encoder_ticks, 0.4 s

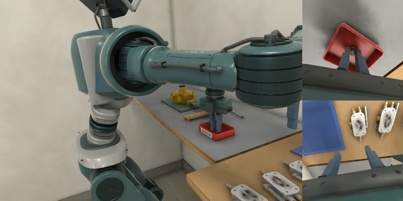R joints 81 75 -77 104 -91 95 -66, 420 -398 131, 0 0 -100, -100 -9 0, 60. L joints 74 -7 -91 84 74 -89 111, 357 -130 23, 0 -1 -100, 34 -94 1, 15. Torso joints 401. Base. Camera -104 -735 380, 32 90 -29, 93 -36 -11
2969,2903,1172,3233,1009,3127,1294,60,2885,1971,1017,3002,2888,1037,3308,15,401,0,0,2048

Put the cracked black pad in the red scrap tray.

2969,2903,1172,3233,1009,3127,1294,60,2885,1971,1017,3003,2888,1037,3308,30,401,0,0,2048
